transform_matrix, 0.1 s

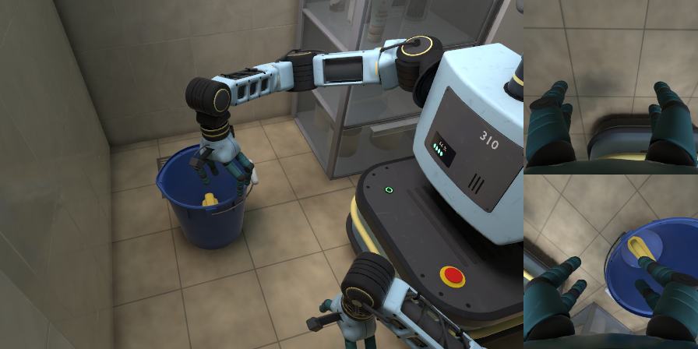R 516 -224 289, -7 11 -99, 70 -70 -12, 74, tips 19 -47 129, 19 44 128, -19 43 128, -19 -44 128. L 367 141 166, 0 0 -100, 0 -100 0, 112, tips 19 66 131, 19 -66 131, -19 -66 131, -19 66 131. Camera 609 366 912, -20 -67 -71, -96 29 0
right matrix: 0.707 0.704 -0.068 0.516 0.706 -0.700 0.108 -0.224 0.028 -0.124 -0.992 0.289; gripper: 0.074; thumb: 0.019 -0.047 0.129; index: 0.019 0.044 0.128; middle: -0.019 0.043 0.128; ring: -0.019 -0.044 0.128
left matrix: 1.000 0.001 -0.003 0.367 0.001 -1.000 0.002 0.141 -0.003 -0.002 -1.000 0.166; gripper: 0.112; thumb: 0.019 0.066 0.131; index: 0.019 -0.066 0.131; middle: -0.019 -0.066 0.131; ring: -0.019 0.066 0.131

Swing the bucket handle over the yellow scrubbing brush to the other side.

right matrix: 0.700 0.713 0.044 0.535 0.707 -0.701 0.092 -0.227 0.096 -0.034 -0.995 0.344; gripper: 0.081; thumb: 0.019 -0.049 0.131; index: 0.019 0.048 0.131; middle: -0.019 0.049 0.131; ring: -0.019 -0.048 0.131
left matrix: 1.000 0.001 -0.002 0.367 0.001 -1.000 0.002 0.141 -0.002 -0.002 -1.000 0.166
